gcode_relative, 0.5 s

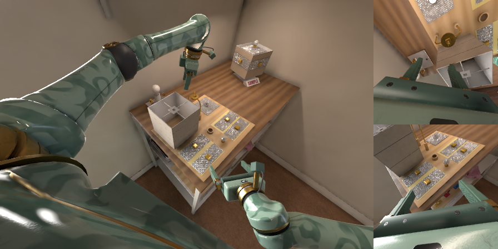R 363 4 98, 63 52 -57, 64 -77 0, 110. L 597 315 212, -10 19 -98, -84 -55 -2, 64. Base. Camera 125 38 571, 55 32 -77, 50 -87 0

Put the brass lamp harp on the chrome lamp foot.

T2 G91 G1 X11.0 Y-57.2 Z3.5 A2.9 B3.4 C-11.3 S64.3
